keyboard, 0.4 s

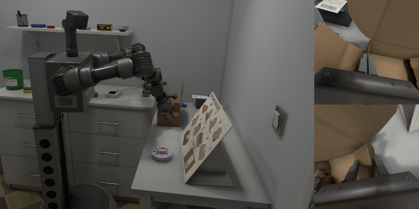R 107 570 1367, 45 88 15, -12 23 -97, 46. L 126 572 1582, 81 58 -9, -11 0 -99, 2. Base. Camera 628, 1 34 94, 100 -4 0

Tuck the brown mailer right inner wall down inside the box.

R> a1 f13 s6 k11 j2 x16 L> x2
